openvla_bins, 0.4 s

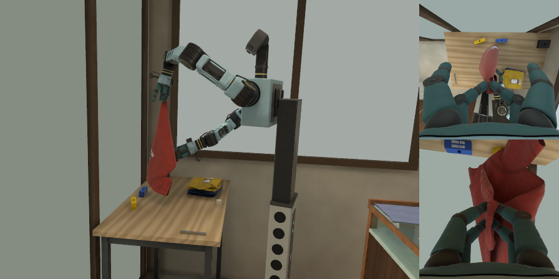R -195 84 1786, -92 38 -3, 10 17 -98, 0, tips 18 -6 132, 19 10 132, -19 8 132, -19 -9 132. L -260 -210 1716, -25 95 18, 11 -16 98, 112, tips 19 71 129, 19 -70 129, -19 -8 128, -19 8 128. Base. Camera 1450, 4 -99 -16

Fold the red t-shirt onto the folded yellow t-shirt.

129 127 127 128 128 128 1 128 128 128 128 128 128 128 128 128 128 128 128 128 128 128 128 128 128 255 128 128 128 128 128 128 128 128 128 128 128 128 128 128 128
